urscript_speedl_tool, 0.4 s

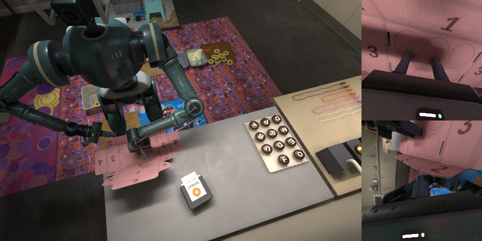R -400 900 400, 85 52 6, -40 73 -55, 0. L -228 932 317, 0 100 0, -97 0 -25, 53. Base. Camera 946, -2 88 48, 100 2 0

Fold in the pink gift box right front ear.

speedl(in_tool([-0.041, 0.077, 0.002, -0.12, -0.58, 1.11]), a=5) # right
rq_move(253) # right
speedl(in_tool([0.000, 0.000, 0.000, 0.00, 0.00, 0.00]), a=5) # left
rq_move(129) # left
set_base([0.000, 0.000, 0.000])
